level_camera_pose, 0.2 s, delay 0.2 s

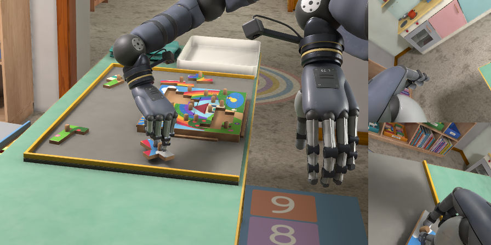R -26 549 1259, 0 100 0, 66 0 -75, 2, tips 15 33 124, 16 56 126, 7 44 70, -10 41 62, -22 39 56. L 200 364 807, 0 100 0, -2 0 100, 96, tips 15 12 123, 21 -106 124, 4 -106 125, -13 -107 122, -28 -104 102. Base. Camera 595, 2 37 93, 100 -5 0
R494637565500600500566500425002t500500500i500500500m500500500r500500500l500500500 L550591452500600500498500600096t500500500i500500500m500500500r500500500l500500500 B500500500

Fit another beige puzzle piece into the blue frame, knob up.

R494628569500600500553500415000t500503499i500496499l500500501
